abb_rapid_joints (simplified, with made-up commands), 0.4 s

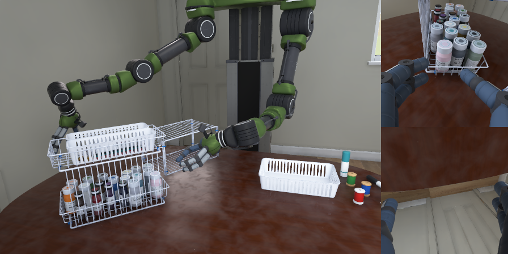R joints 38 58 29 -24 -104 -37, 594 -670 857, 20 -15 -97, 98 1 20, 126, tips 0 -75 146, 12 74 147, -12 74 147. L joints -16 21 72 70 -80 23, 645 -128 864, 56 -72 -42, -79 -61 0, 43, tips 0 30 146, 12 -29 147, -12 -29 147. Torso joints 574. Camera 1433 190 1234, -90 -33 -28, -33 94 -4
T_ROB_R: MoveAbsJ [37.6,57.7,28.9,-23.9,-104.4,-36.8], v10, fine, tool0;
T_ROB_R: g_MoveTo 126.1;
T_ROB_R: Set_thumb [0.0,-74.8,145.6];
T_ROB_R: Set_index [11.5,73.6,146.7];
T_ROB_R: Set_middle [-11.5,73.6,146.7];
T_ROB_L: MoveAbsJ [-16.3,21.1,71.7,70.5,-80.2,22.7], v10, fine, tool0;
T_ROB_L: g_MoveTo 42.5;
T_ROB_L: Set_thumb [0.0,30.4,145.6];
T_ROB_L: Set_index [11.5,-29.3,146.8];
T_ROB_L: Set_middle [-11.5,-29.3,146.8];
Set_torso [574.4];

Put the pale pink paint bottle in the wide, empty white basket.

T_ROB_R: MoveAbsJ [37.6,57.7,29.0,-23.9,-104.4,-36.8], v10, fine, tool0;
T_ROB_L: MoveAbsJ [-20.1,31.6,50.2,72.9,-72.3,13.5], v300, fine, tool0;
T_ROB_L: g_MoveTo 43.0;
T_ROB_L: Set_thumb [0.0,31.2,145.2];
T_ROB_L: Set_index [11.5,-29.1,146.6];
T_ROB_L: Set_middle [-11.5,-29.1,146.6];
